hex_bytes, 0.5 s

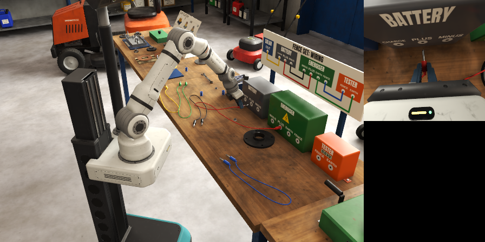R 279 898 1592, 38 91 15, 38 0 -93, 13. Base. Camera 1801, -2 53 85, 100 5 0

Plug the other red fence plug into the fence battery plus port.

8D180F861800800800FF0800800800
